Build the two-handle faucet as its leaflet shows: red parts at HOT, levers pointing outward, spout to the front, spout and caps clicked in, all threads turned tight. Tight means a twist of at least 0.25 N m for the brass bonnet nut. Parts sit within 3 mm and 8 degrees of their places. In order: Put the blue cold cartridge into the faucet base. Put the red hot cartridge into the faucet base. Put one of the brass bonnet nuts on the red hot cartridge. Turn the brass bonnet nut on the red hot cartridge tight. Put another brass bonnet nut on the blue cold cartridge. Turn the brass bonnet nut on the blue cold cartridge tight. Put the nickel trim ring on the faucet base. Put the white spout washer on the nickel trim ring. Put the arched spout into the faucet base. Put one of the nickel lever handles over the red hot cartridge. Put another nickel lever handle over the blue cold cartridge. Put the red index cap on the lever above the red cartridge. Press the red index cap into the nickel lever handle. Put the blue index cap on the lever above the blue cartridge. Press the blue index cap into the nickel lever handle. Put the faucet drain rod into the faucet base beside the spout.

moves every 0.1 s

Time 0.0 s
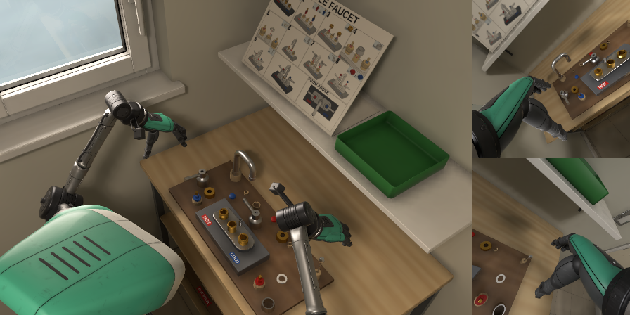C546 R554746410500600500589500546096t515488623i521606624m504606625r487607622l472604602e538722316 L449745490500600499412500453096t515512623i521394624m504394625r487393622l472396602e382757445

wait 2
Li501500500r500511501l500502501
Li502500500m501500500r500542494l502524507
Lm502500500r502564467l506554496
Li502500500r503552448l507561468
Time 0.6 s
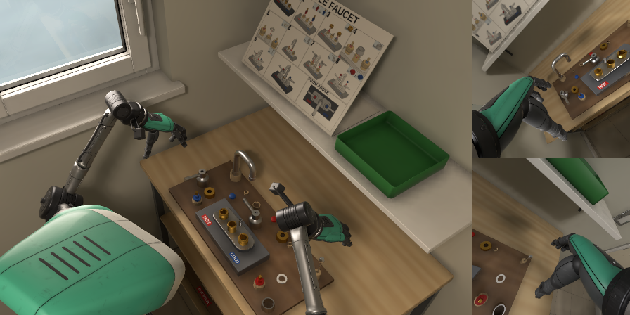C546 R554746410500600500589500546096t515488623i521606624m504606625r487607622l472604602e538722316 L449745490500600499412500453096t515512623i523395624m505394625r488436614l474422609e382757445

Lr502524456l504538454
Ll502512463
Lr500500495l500500483
Lr500499495l501500494
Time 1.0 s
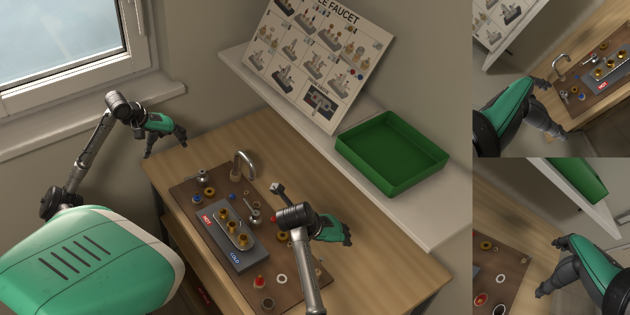C546 R554746410500600500589500546096t515488623i521606624m504606625r487607622l472604602e538722316 L449745490500600499412500453096t515512623i524395624m506394625r490460570l478461562e382757445

R499496500e500492498 L500496500r500499496
R499488499e499476496 L499489499e505494500
R499478499e496462494 L499480499e507488500
R499472499501500499500e494457494 L499474499501500499500e506481500
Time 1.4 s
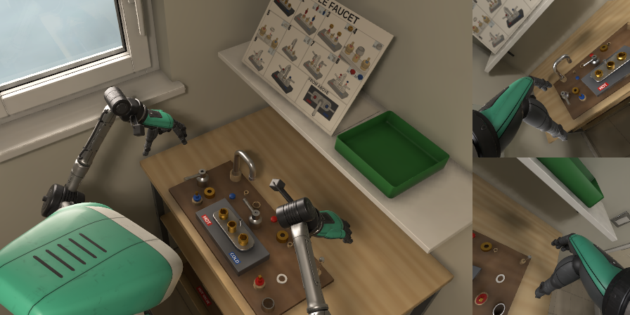C546 R553743410500600500589500546096t515488623i521606624m504606625r487607622l472604602e537713315 L449742490500600499412500453096t515512623i524395624m506394625r490460567l479461559e384754445

R499472499e493459496 L499473499e504478501
R500476499500500500500e493465497 L499476500500500500500e503479501
R501480500e494470498 L500479500e503480500
R502482501e494471498 L501481501e503480499
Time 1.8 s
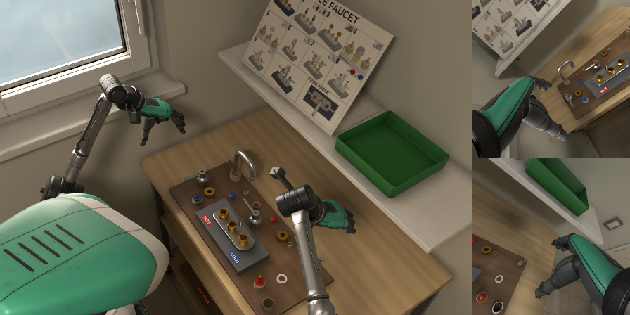C546 R553731410500600500589499546096t515488623i521606624m504606625r487607622l472604602e534698313 L448730490501600500412501453096t515512623i524395624m506394625r490460567l479461559e385745445

R501483501e494470498 L501482500e502481498
R500489500e495474498 L501487500e502485496
R500497499500500501500e497485499 L500495500500500501500e503494497
L500500500
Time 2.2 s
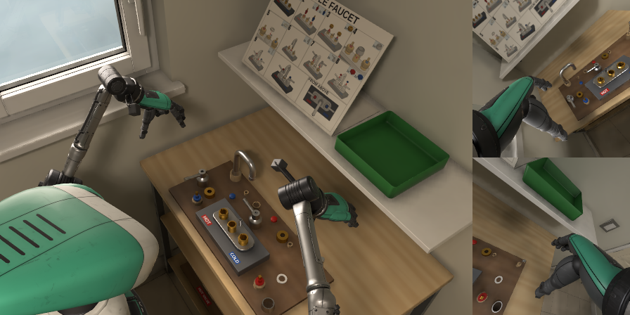C546 R553726410500600500589499546096t515488623i521606624m504606625r487607622l472604602e532687313 L449725490501600500412500453096t515512623i524395624m506394625r490460567l479461559e386739444

L501502500
hold
hold
B499501498
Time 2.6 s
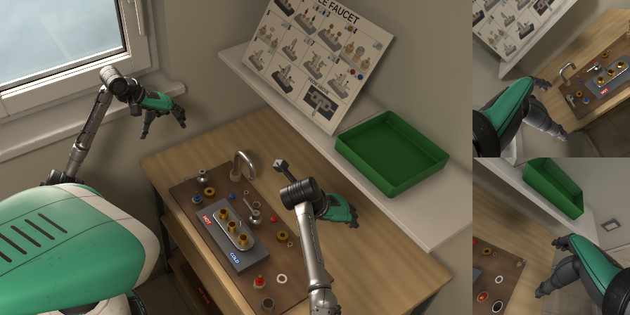C546 R554727410499600500589500546096t515488623i521606624m504606625r487607622l472604602e532688313 L449725490500600500412499453096t515512623i524395624m506394625r490460567l479461559e386740444

B495507490
B490516476
B485524463
B482529457
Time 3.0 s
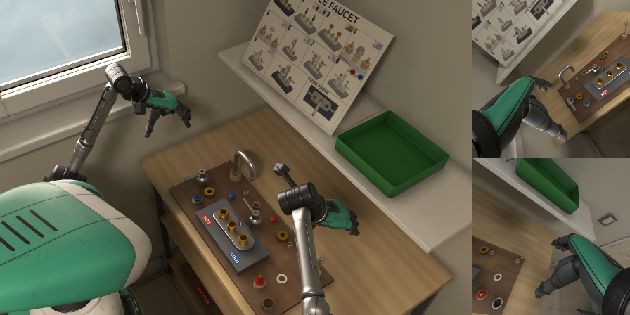C546 R553727405499600501591500541096t515488623i521606624m504606625r487607622l472604602e525688310 L453725491499600500409499458096t515512623i524395624m506394625r490460567l479461559e387740450

B482529457
B485525463
B490516475
L504499498500500500500 B496507489
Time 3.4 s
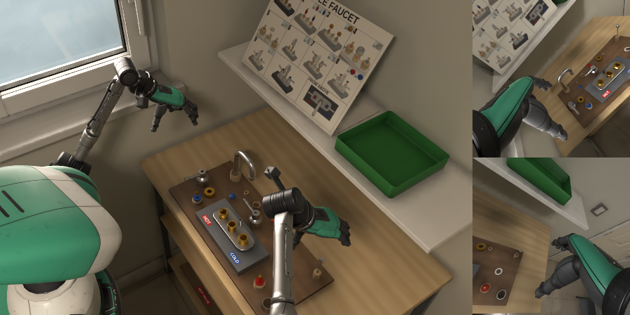C546 R547726399500600500595500531096t515488623i521606624m504606625r487607622l472604602e511688306 L457725496500600499405500468096t515512623i524395624m506394625r490460567l479461559e389740460

hold
hold
hold
hold
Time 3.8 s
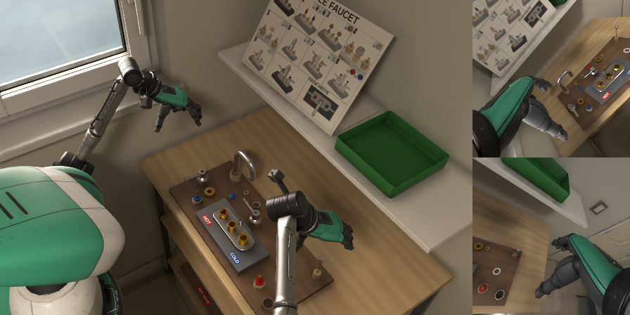C546 R549727398499600501595500531096t515488623i521606624m504606625r487607622l472604602e511688306 L459725495500600500405500468096t515512623i524395624m506394625r490460567l479461559e389740461

hold
hold
hold
hold
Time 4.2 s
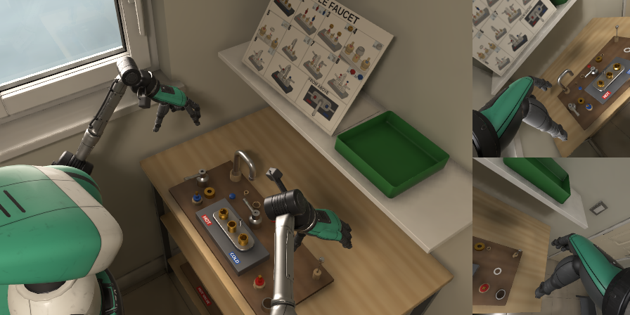C546 R548726399500600500595500531096t515488623i521606624m504606625r487607622l472604602e511688306 L458725495500600500405500468096t515512623i524395624m506394625r490460567l479461559e389740461

hold
hold
L500499500
L504498498501501500500
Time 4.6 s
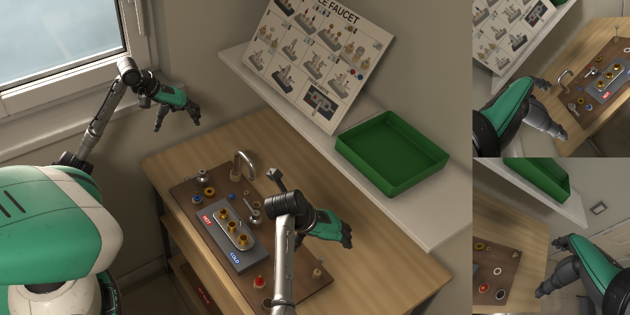C546 R548726399500600500595500531096t515488623i521606624m504606625r487607622l472604602e511688306 L458725495500600500405500468096t515512623i524395624m506394625r490460567l479461559e389740461

L510496496502503499500
L515494493502505499500
L520492490503507499500
L525490487504509499500
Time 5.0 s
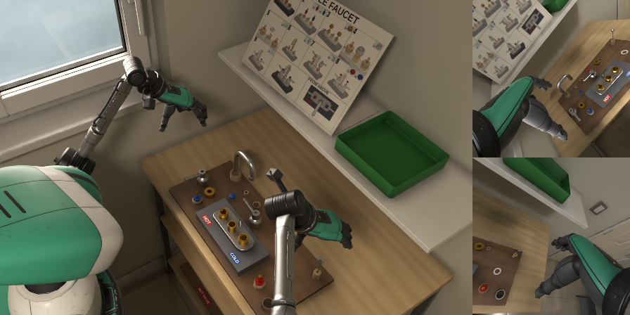C546 R548726398500600500595500531096t515488623i521606624m504606625r487607622l472604602e511688306 L464723493501600503403501475096t515512623i524395624m506394625r490460567l479461559e391737463

L529489484505511498500
L532489482505512498500
L533489478506513498500e513485510
L533489476506514498500
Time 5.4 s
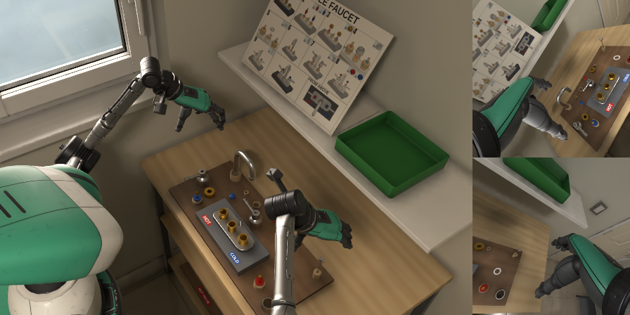C546 R548726398500600500595500531096t515488623i521606624m504606625r487607622l472604602e511688306 L477719486503599510400504491096t515512623i524395624m506394625r490460567l479461559e395731467

L533491474506514499500
L531494473506514500500
L528497473506514500500e505475510
L524500475506513500500e502474509
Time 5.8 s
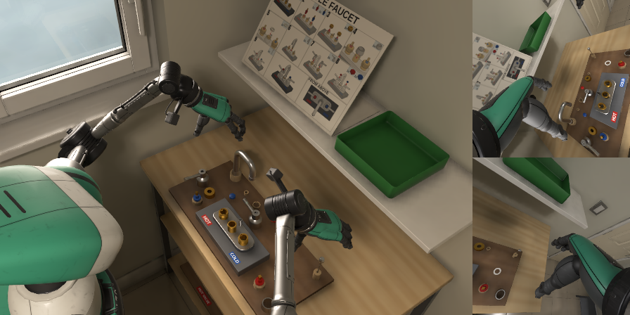C546 R548726398500600500595500531096t515488623i521606624m504606625r487607622l472604602e511688306 L490716475505598518401503512096t515512623i524395624m506394625r490460567l479461559e399721472

L520503479505511501500e501473508
L515508482504509502500e498472507
L510511487503508503500e492471506
L505515493502506503500e489471504
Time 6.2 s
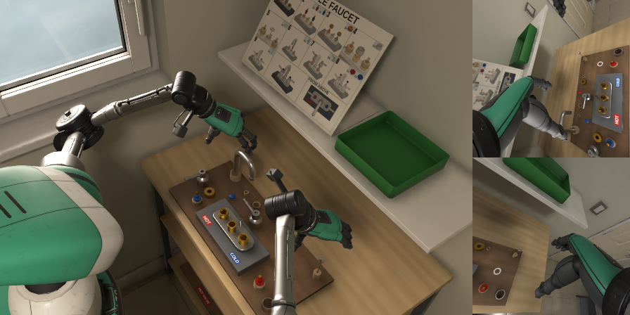C546 R548726398500600500595500531096t515488623i521606624m504606625r487607622l472604602e511688306 L497719468504597524403498525096t515512623i524395624m506394625r490460567l479461559e398710475

L501517499500503503500e486472502
L496520504499501503500e483474500
L490521510498499503500e481476499
L486521514497497503500
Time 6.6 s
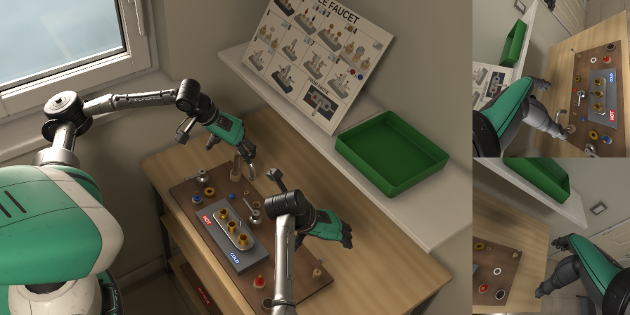C546 R548726398500600501595500531096t515488623i521606624m504606625r487607622l472604602e511688306 L495727470500597524404493527096t515512623i524395624m506394625r490460567l479461559e392699475

L483521517496495502500
Re499500500 L481521519495493501500e476484494
L479521519495492500500e476489493
L478520519494491499500e476493492
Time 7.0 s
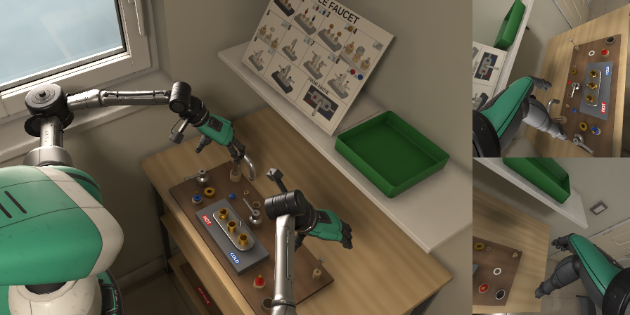C546 R548726398500600500595500531096t515488623i521606624m504606625r487607622l472604602e511688306 L488736477497598518402493519096t515512623i524395624m506394625r490460567l479461559e383693473

L476521518494491500500e478495492
L477519517494491499500e480498492
L479517514494492498500e482500492
L480516512494492498500e484500492
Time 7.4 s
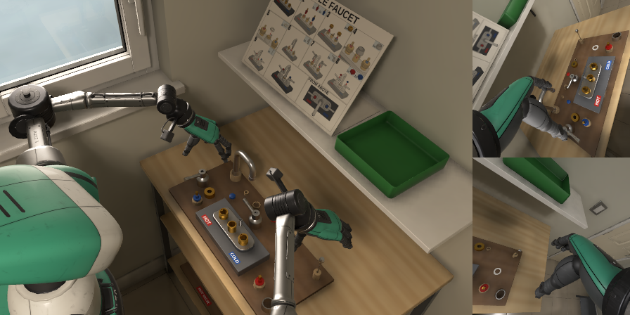C546 R548726399500600501595500531096t515488623i521606624m504606625r487607622l472604602e511687306 L478744483497600508400496507096t515512623i524395624m506394625r490460567l479461559e374691469

L482515510494492498500e484501492
L485512508495493498500e487502493
L488510506496495499500e491501495
L491508504497496499500e492503496
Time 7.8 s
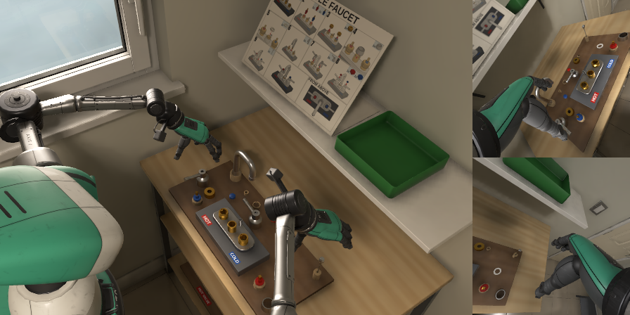C546 R548726398500600500595500531096t515488623i521606624m504606625r487607622l472604602e511688306 L472749487499600501400499497096t515512623i524395624m506394625r490460567l479461559e368692466

L493505503498497499500
L497502502
hold
L500500500
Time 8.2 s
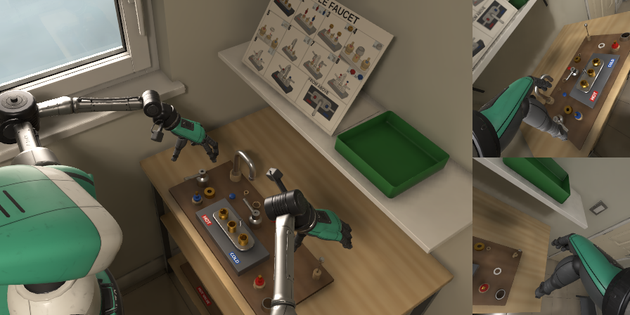C546 R548726398500600500595500531096t515488623i521606624m504606625r487607622l472604602e511687306 L470751488500600499400500495096t515512623i524395624m506394625r490460567l479461559e367692465

hold
hold
L500506500t500496501i500507501m500504500
L500515500t500491501i500512501m500509500
L499528499t500489501i500514501m500512500
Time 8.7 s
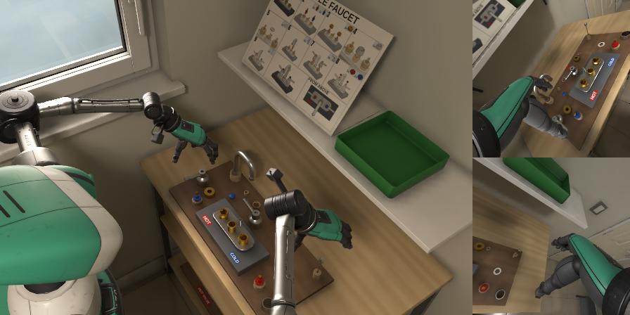C546 R548726398500600501595500531096t515488623i521606624m504606625r487607622l472604602e511687306 L470754488500600499400500495093t515508624i524402625m506398625r490460567l479461559e367692466

L499539499t500487500i500512500m500512500
L499547499t500488500i500511500m500512500
L499551499499499500500t500487500i500511500m500512500
L499546500t500486500i500511500m500512500
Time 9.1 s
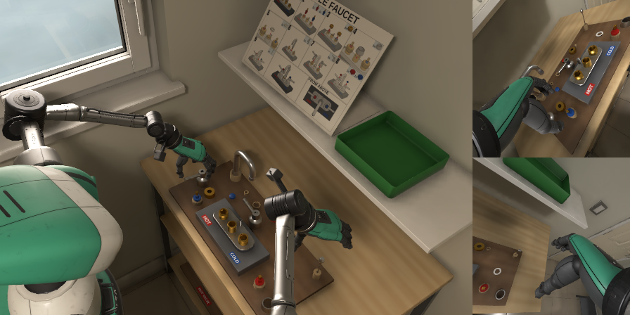C546 R548726398500600501595500531096t515488623i521606624m504606625r487607622l472604602e511687306 L470772487499600498400499494062t515493624i524417626m506413625r490460567l479461559e371693468

L499537499t500488500i500512500m500512500
L499524499t500490500i500511500m500512500
L499515499t500491500i500506500m501511500
L500506500t500498500i500504500m501505500
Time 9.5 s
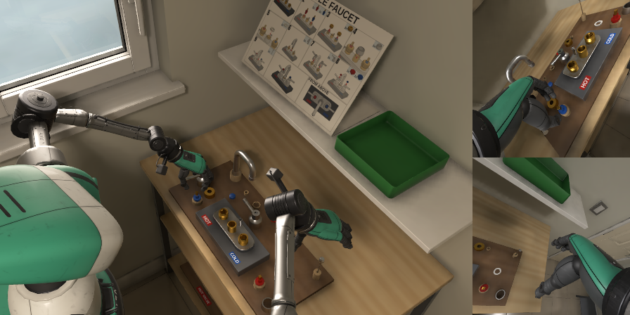C546 R548726399500600500595500531096t515488623i521606624m504606625r487607622l472604602e511687306 L470784487499600498400499494035t515479624i524430626m506428625r490460567l479461559e375695470

Lt500497500m500503500
Li500503499m500502499
Lt501486497i499508498m499508498r500500498l500499499
Lt500499500i500501500m500501500r500500499l500500501
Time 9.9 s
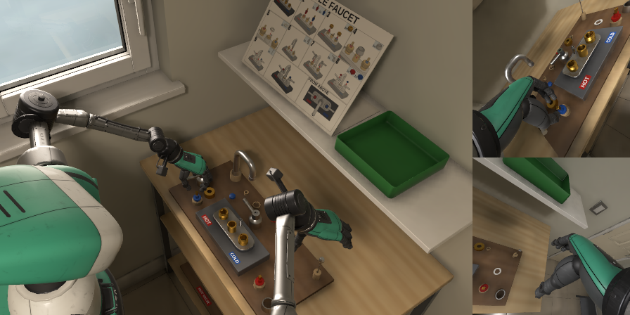C546 R548726398500600500595500531096t515488623i521606624m504606625r487607622l472604602e511687306 L470784487500600498400500494021t516471623i523436624m506435624r490460566l479461559e375695470

Lt501490498i499503499m500504499r500500498l500500499
Lt499505501i500495501m500496501r500500501l500500501
hold
L500500500r500500501
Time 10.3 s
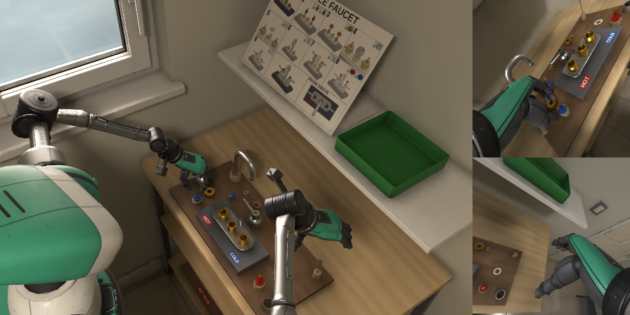C546 R548726398500600500595500531096t515488623i521606624m504606625r487607622l472604602e511687306 L470784487500600498400500494026t515473624i523432625m506432625r490460566l478461560e375695470

L500503501501500499500
L500508502
L500512501501501500500
L500515500
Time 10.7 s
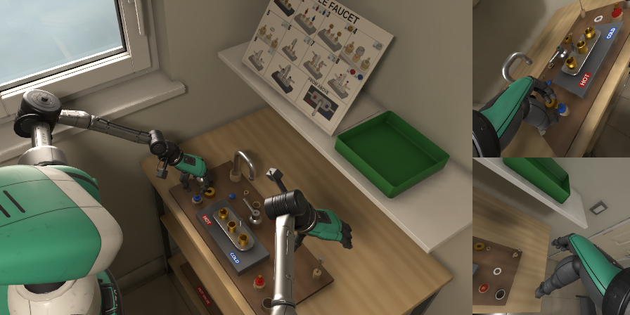C546 R548726398500600500595500531096t515488623i521606624m504606625r487607622l472604602e511687306 L470788488500600499400500495028t515475624i523432625m506432625r490460566l478461560e376696471

L500515500
L500514500
L499511500
L499507500
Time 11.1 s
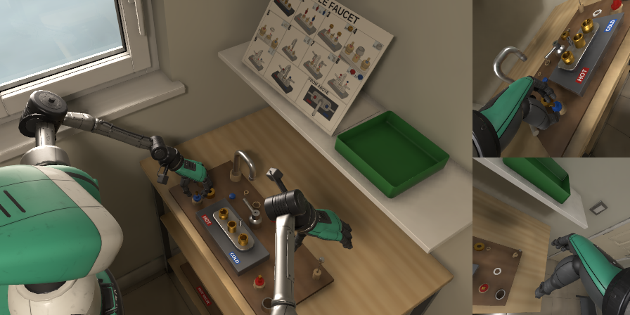C546 R548726399500600500595500531096t515488623i521606624m504606625r487607622l472604602e511687306 L470793488500600499400500495028t515475624i523432625m506432625r490460566l478461560e379697472

L500503500
hold
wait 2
Lt500495500i500505500m500505500
hold
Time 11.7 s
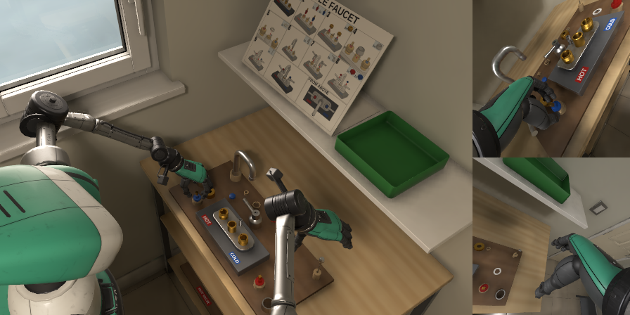C546 R548726398500600500595500531096t515488623i521606624m504606625r487607622l472604602e511687306 L470794488500600499400500495027t515474624i523432625m506432625r490460566l478461560e380698472

Li500505500
Lt500496500i500505500m500505500
Li500505500m500505500
Lt500497500i500505500m500505500
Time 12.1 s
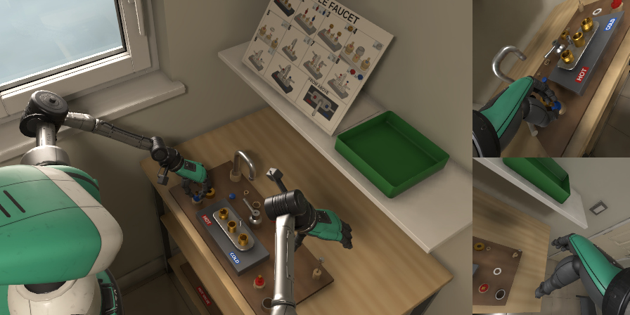C546 R548726398500600500595500531096t515488623i521606624m504606625r487607622l472604602e511687306 L470794488500600499400500495014t515468624i523439626m506439625r490460566l478461560e380698472

Lt500497500i500506500m500505500
Lt500496500i500505500m500505500
Lt500496500i500506500m500505500
Lt500498499i500502499m500501499
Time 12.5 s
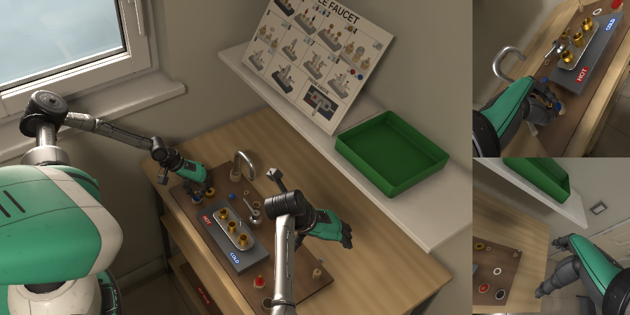C546 R548726398500600500595500531096t515488623i521606624m504606625r487607622l472604602e511687306 L470794488500600499400500495008t515467625i524444626m506444626r490460566l478461560e380698472

Lt501494498i499503498m500502498r500500498l501500499
Lt501489496i499504497m500504497r500500497l501500497
L500496500i499505498
L500489500t501489497i499506498m500505498r500500497l501500497
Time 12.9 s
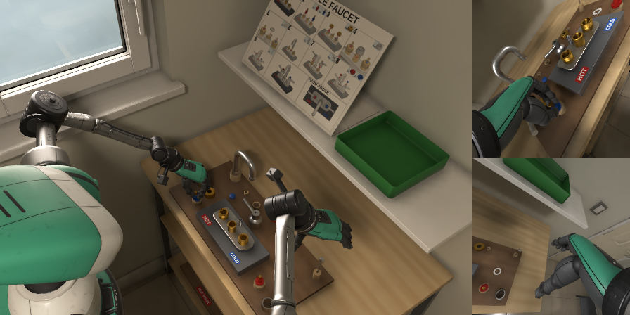C546 R548726399500600500595500531096t515488623i521606624m504606625r487607622l472604602e511687306 L470794488500600499400500495006t515465624i524444625m506444625r490460564l479461557e379698472

L502480498500501500500r500500497l501500498
L504471495500503500500l500500498
L509467488500507500500r500500497l500500498
L517467479500510500500
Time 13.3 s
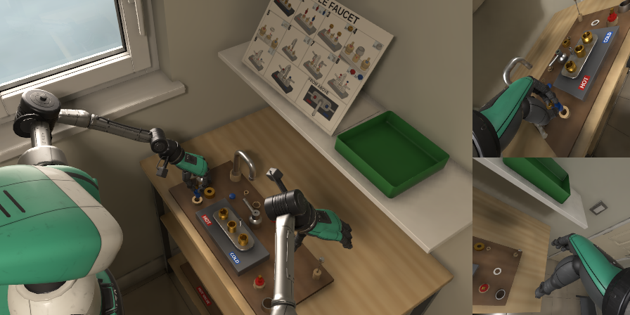C546 R548726398500600500595500531096t515488623i521606624m504606625r487607622l472604602e511687306 L472783486500600499400500499006t515465624i524445625m506444625r490460561l479461555e376695470

L525472470500513500500r500499497l500499498
L530478464500515500500
L533483461500517500500
L534487460500518500500r500499498l500499498
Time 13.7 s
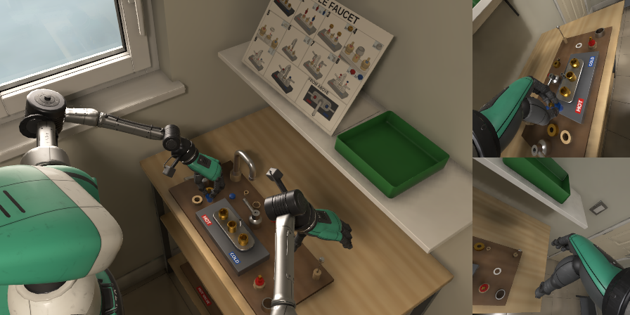C546 R548726398500600500595500531096t515488623i521606624m504606625r487607622l472604602e511687306 L483773472500600500402500520006t515465624i524445625m506444625r490459558l478460553e382697472

L533491460499518500500
L533494459499518500500
L533496460500516500500r499499499l500499499
L532499462500514499500e538508504
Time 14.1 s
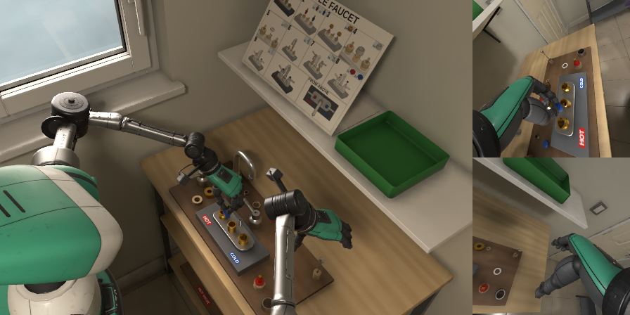C546 R548726399500600500595500531096t515488623i521606624m504606625r487607622l472604602e511687306 L496771457500600499409500542006t515465624i524445625m506444625r490458556l478459551e396702475

L528502466500511499500e536508501
L523504473500508500500e529506500
L514507481500505500500
L507509491
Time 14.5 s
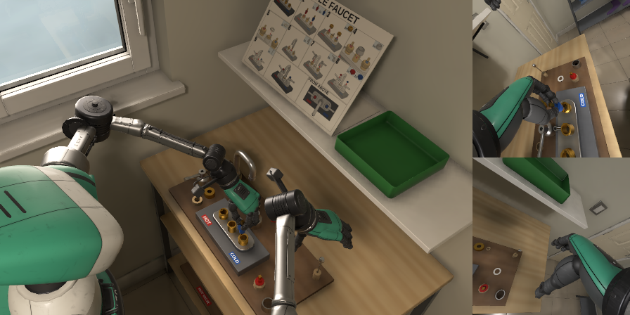C546 R548726398500600501595500531096t515488623i521606624m504606625r487607622l472604602e511688306 L507772444499600499416500555006t516465624i524445625m506444625r490458556l478458551e409705476

L502507497
L500504500
hold
hold
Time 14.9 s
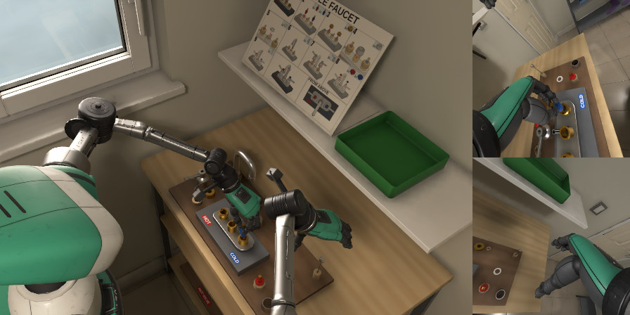C546 R548726398500600500595500531096t515488623i521606624m504606625r487607622l472604602e511688306 L508775443500600500417500555006t516465624i524445625m506444625r490458556l478458551e410705475

hold
hold
L500499500500502500500
L500499499501506500500
L500501499501508500500
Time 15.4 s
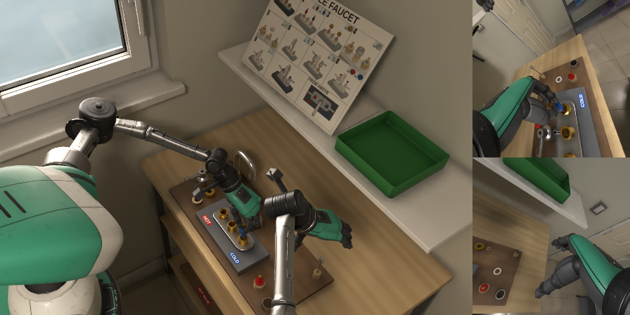C546 R548726398500600500595500531096t515488623i521606624m504606625r487607622l472604602e511688306 L508774443500600500420500560006t516465624i524445625m506444625r490458556l478458551e410706475

L500503498501509501500
L500505499501507501500
L500505500
L500505500
